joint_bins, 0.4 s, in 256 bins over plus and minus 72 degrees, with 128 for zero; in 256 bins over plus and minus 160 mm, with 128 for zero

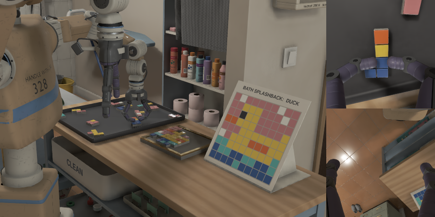R joints 155 29 -126 108 -76 50 67, 336 -268 357, 0 0 -100, 0 100 0, 126, tips 0 -74 146, 0 74 147. L joints 97 75 -123 92 -63 0 -49, 302 536 14, 0 0 -100, 91 41 0, 13, tips 0 17 130, 0 -13 131. Torso joints 523. Base. Camera 510 -1300 688, -5 95 -32, 100 6 1

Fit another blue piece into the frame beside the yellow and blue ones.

128 128 128 128 128 128 128 255 128 128 128 128 128 128 140 127 135 136 110 130 119 0 128 126 127 128 130 127 128 128 128 128
